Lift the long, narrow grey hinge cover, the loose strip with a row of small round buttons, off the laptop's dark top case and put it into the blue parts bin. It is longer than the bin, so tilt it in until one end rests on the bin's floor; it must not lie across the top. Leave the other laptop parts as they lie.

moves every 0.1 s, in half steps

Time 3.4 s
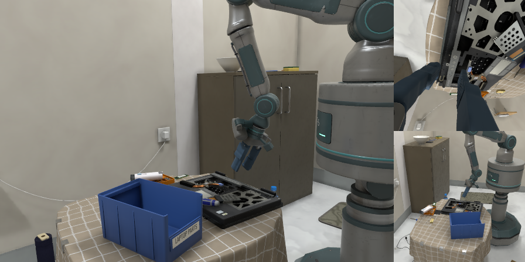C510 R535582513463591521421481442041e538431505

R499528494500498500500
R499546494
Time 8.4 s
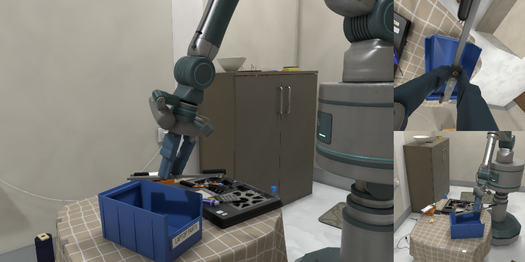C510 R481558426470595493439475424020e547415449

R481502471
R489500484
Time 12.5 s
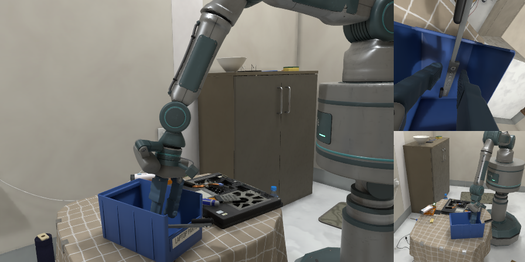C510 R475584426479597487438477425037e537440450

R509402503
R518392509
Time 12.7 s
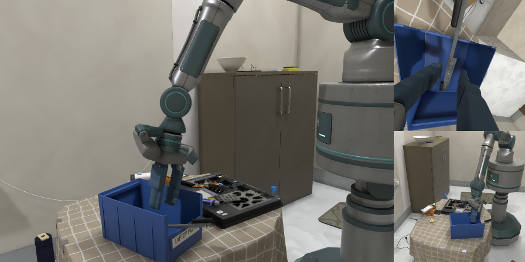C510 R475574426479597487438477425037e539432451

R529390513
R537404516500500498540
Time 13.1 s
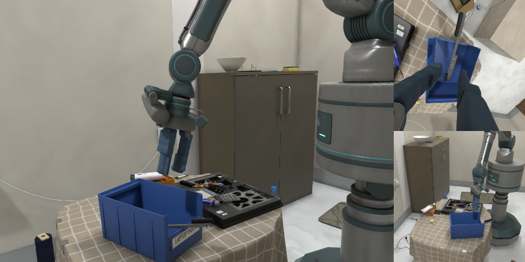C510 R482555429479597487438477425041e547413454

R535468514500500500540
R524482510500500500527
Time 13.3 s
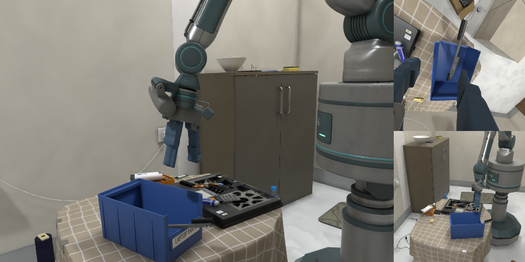C510 R485551430479597487438476425077e549409454

hold
R502496502
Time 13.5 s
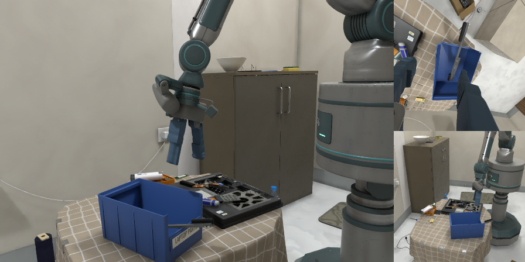C510 R487551431479597487438476425090e550408455

hold
hold
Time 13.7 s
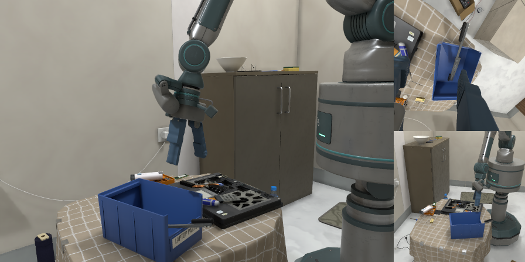C510 R487551431479597487438477425090e550408455

hold
hold
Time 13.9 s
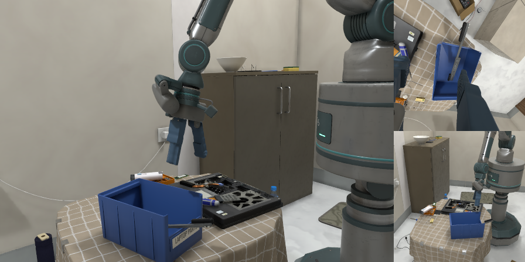C510 R487551431479597487438477425090e550408455

hold
hold
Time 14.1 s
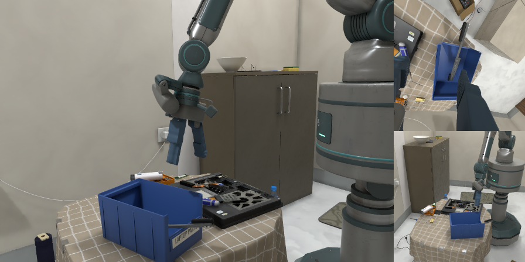C510 R487551431479597487438477425090e550408455

hold
hold
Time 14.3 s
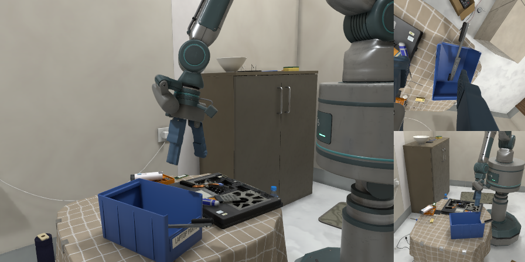C510 R487551431479597487438477425090e550408455

done
